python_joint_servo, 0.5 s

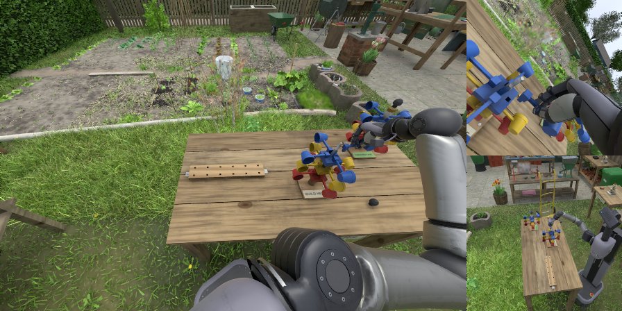R joints 112 134 102 104 -100 -80 -4, 195 -599 262, 2 -8 -100, 86 -51 5, 1, tips 13 32 104, 20 46 105, 6 46 105, -8 36 47. Torso joints 757. Base. Head -33 50. Camera 113 -45 645, 54 -35 -77, -54 -84 0
arm.servo_j([1.953, 2.332, 1.780, 1.819, -1.745, -1.401, -0.076])
arm.gripper.move(0.001)
arm.move_thumb(0.013, 0.032, 0.104)
arm.move_index(0.020, 0.046, 0.105)
arm.move_middle(0.006, 0.046, 0.105)
arm.move_ring(-0.008, 0.036, 0.047)
torso.move(0.757)
base.move(0.000, 0.000, 0.000)
head.move(-0.576, 0.871)

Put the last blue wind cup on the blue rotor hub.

arm.servo_j([1.965, 2.378, 1.732, 1.876, -1.756, -1.361, -0.066])
arm.gripper.move(0.000)
arm.move_thumb(0.015, 0.046, 0.099)
arm.move_index(0.018, 0.039, 0.103)
arm.move_middle(0.005, 0.039, 0.101)
head.move(-0.573, 0.871)
